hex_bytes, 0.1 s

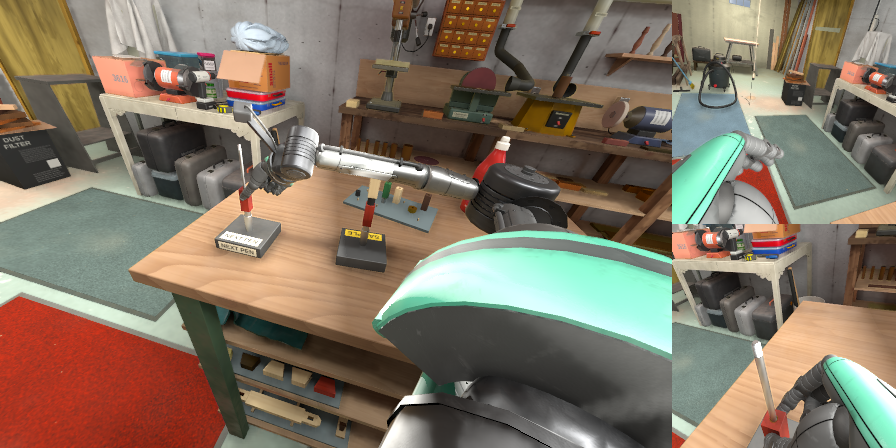R -170 268 497, -65 76 7, 11 0 99, 8, tips 16 30 125, 16 62 126, 7 44 66, -10 42 59, -21 40 54. L -344 84 111, 10 66 75, 95 15 -27, 96, tips 15 12 123, 21 -106 124, 4 -106 125, -13 -107 122, -28 -104 102. Base. Head -52 30. Camera 1319, 5 56 83, 100 -10 0

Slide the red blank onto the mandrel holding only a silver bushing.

7F67FE7D0800800800E318007F380180280D801800800800800800800800800800800800800800800800000800800800800800800800800800800800800800800800800800800800800
